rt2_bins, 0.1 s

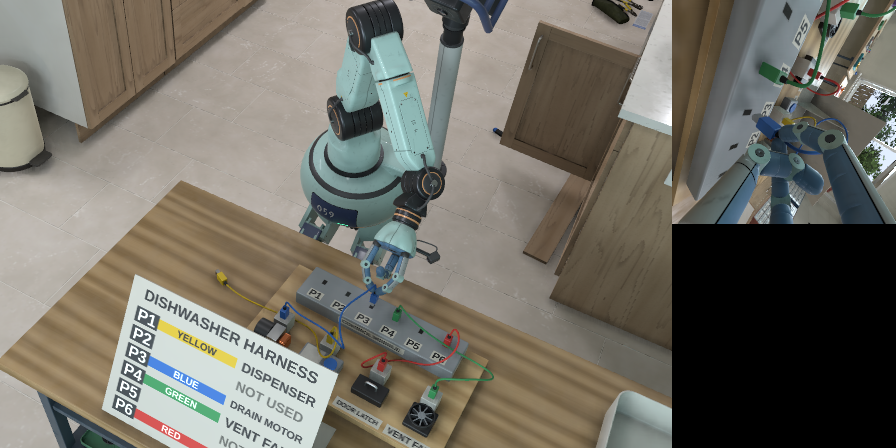R 431 285 121, 82 2 -57, 57 -10 82, 14, tips 0 28 101, 8 -2 141, -8 -2 142. Base. Camera 1378 558 1333, -64 -26 -72, -46 89 9

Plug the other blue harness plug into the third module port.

0 128 127 125 128 131 130 227 128 128 128 128 128 128 128 128 128 128 128 128
